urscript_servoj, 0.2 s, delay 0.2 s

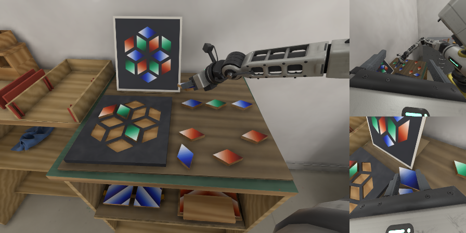R joints 99 64 -119 94 -108 19 24, 596 -317 87, 74 27 -62, 34 -94 0, 42. L joints 75 42 -12 88 -48 87 -47, 402 183 503, -3 -100 -7, -93 5 -37, 110. Torso joints 412. Base. Head -25 43. Camera 115 -35 430, 66 -31 -68, -42 -91 0
servoj([1.7234, 1.1210, -2.0695, 1.6380, -1.8811, 0.3263, 0.4261]) # right
rq_move(158) # right
servoj([1.3035, 0.7259, -0.2157, 1.5334, -0.8341, 1.5103, -0.8149]) # left
rq_move(0) # left
set_torso([0.412])
set_base([0.000, 0.000, 0.0000])
set_head([-0.4333, 0.7523])

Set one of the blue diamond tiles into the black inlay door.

servoj([1.6492, 0.9190, -1.9776, 1.6319, -2.0893, 0.3813, 0.6735]) # right
rq_move(181) # right
servoj([1.2973, 0.7275, -0.2137, 1.5372, -0.8333, 1.5091, -0.8173]) # left
set_torso([0.413])
set_base([0.000, 0.000, 0.0001])
